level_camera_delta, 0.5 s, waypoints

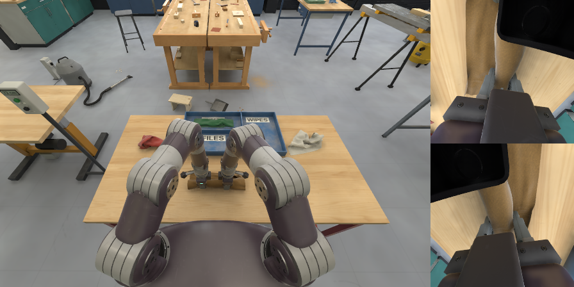R 61 871 397, 0 100 1, 0 -1 100, 44. L -68 871 397, 0 100 0, 0 0 -100, 32. Base. Head 0 52. Camera 1687, 0 79 61, 100 0 0

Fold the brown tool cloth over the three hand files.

R500500501500500500495 L500499500500500500491
